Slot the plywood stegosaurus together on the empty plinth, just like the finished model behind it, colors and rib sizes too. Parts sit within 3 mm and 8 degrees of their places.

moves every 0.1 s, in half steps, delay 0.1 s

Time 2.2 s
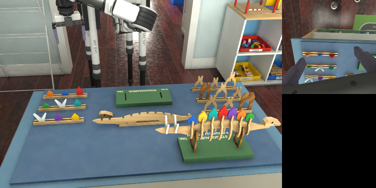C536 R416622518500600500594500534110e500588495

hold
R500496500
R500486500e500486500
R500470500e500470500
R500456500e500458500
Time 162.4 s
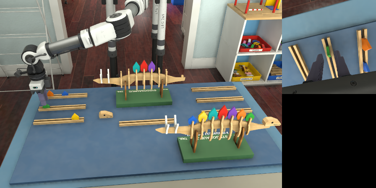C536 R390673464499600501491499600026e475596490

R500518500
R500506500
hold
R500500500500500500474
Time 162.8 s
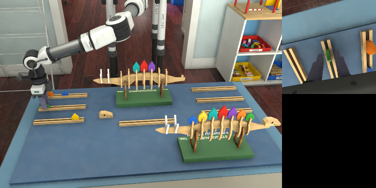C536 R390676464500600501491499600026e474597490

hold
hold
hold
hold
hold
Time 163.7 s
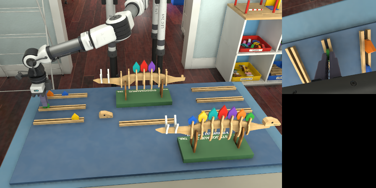C536 R390672464500600500491500600005e475594490

R538420506
R560418509
R574424513
R584434514
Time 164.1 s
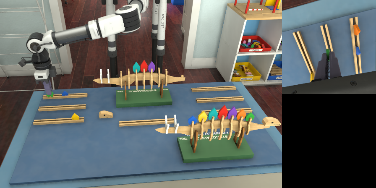C536 R401655466499600500491500600005e489584488

R589440514
R593446516
R595450516
R597454516
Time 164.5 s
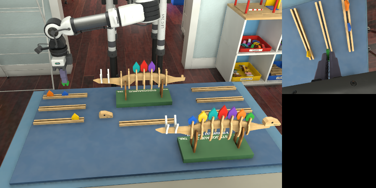C536 R421643469500600500491500600005e509575491

R597456516502500500500e597476528
R599458516e593484532
R599458514
R599460516
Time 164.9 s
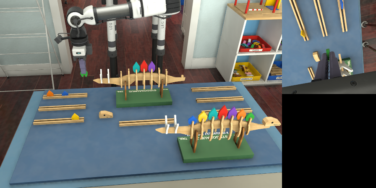C536 R442634473499600500492500600005e529571498

R599462516
R601464516
R601466516
R601468516
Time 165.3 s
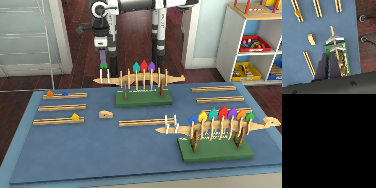C536 R463627476499600500492500600005e548567510

R601468516
R603472516
R603474516
R603478516
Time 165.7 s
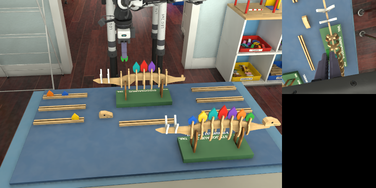C536 R485620480499600500492500600005e563566526

R605484516
R607492517
R605500516
R601514516
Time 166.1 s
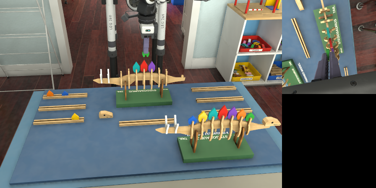C536 R508618483499600500492500600005e575569544

R595532516
R578554513
R554566508
R528560503e511538518
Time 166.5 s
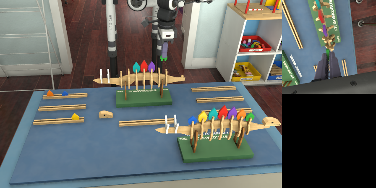C536 R524628486500600500492500600005e580576557

R512546503
R504526502
hold
hold
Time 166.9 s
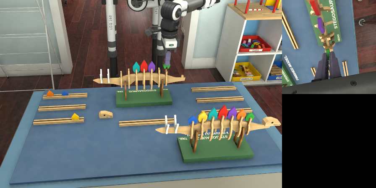C536 R526635486500600500492500600005e581580558

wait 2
R500508498
R502516500
R500520500
R500520500
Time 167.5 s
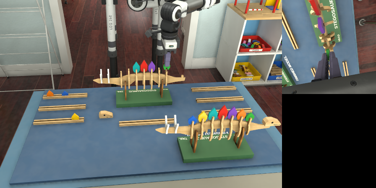C536 R526636486500600500492500600005e581581558

R500520500
R500520500
R500518502500502500500
R500516502
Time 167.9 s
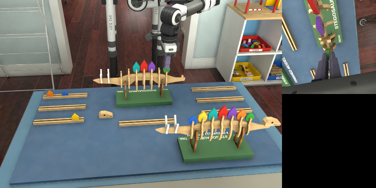C536 R526640486500600500492500600005e582583558

R500512500
hold
hold
hold
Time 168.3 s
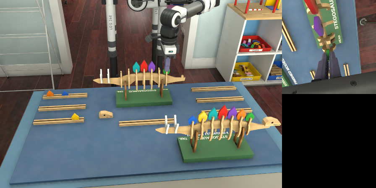C536 R526642486500600500492500600005e582583558

R500502500
R500500500500500500510
hold
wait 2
R500496500
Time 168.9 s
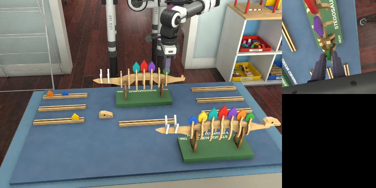C536 R526642486500600500492500600015e582583558

R500478500
R498456500
R484438499
R462432500500498500511
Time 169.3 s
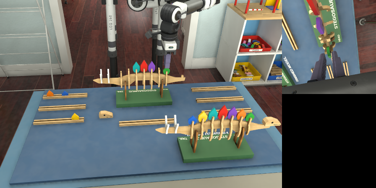C536 R525634486500600500492500600015e581579557

R430444499
R406460500
R392478501
R388492503
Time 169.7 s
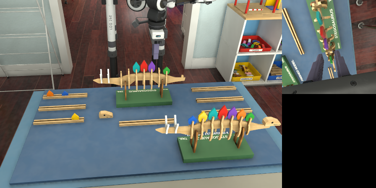C536 R507625486501600500492500600026e576572545

R388502503
R388506501
R388510501
R388514501
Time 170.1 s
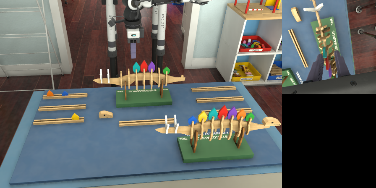C536 R483626487501600500492500600026e564568526

R388518501
R390520501
R390522501
R390524503
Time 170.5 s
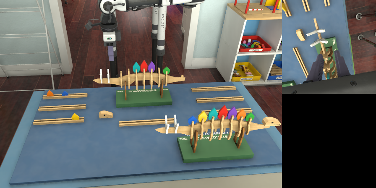C536 R459630487501600500492500600026e547567509

R392528503
R392532501
R394538502
R396542502
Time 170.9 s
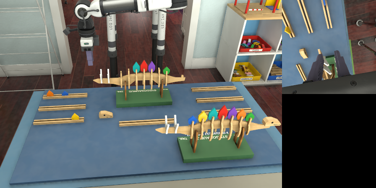C536 R436636488500600500491500600026e526569497

R400550502
R406558502
R414568500
R422578501
